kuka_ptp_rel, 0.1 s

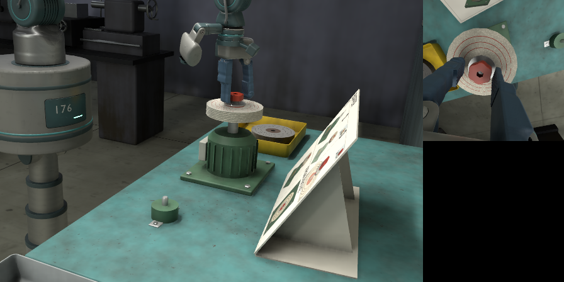R joints -12 47 79 0 54 -149, 674 135 219, 1 0 -100, -33 -94 -1, 55. Torso joints 338. Camera 1328 -778 489, -57 75 -33, 78 62 5

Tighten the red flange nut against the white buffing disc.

PTP_REL {A1 0.00, A2 0.13, A3 -0.29, A4 0.02, A5 0.30, A6 -0.49}
GRIP(15.0)
